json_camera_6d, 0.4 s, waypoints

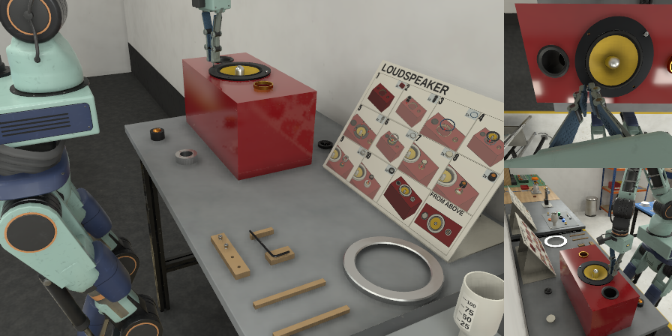R -107 -312 1246, -1 88 47, 65 36 -67, 6. Base. Camera 549, 0 -88 -47
{"arm": {"position": [-0.107, -0.312, 1.246], "rotation": [0.761, -0.303, 0.573, 0.648, 0.363, -0.669], "gripper": 0.006}, "base": [0.000, 0.000, 0.000]}

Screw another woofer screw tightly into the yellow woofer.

{"arm": {"position": [-0.107, -0.307, 1.248], "rotation": [0.762, -0.302, 0.573, 0.648, 0.363, -0.670], "gripper": 0.000}, "base": [0.000, 0.000, 0.000]}
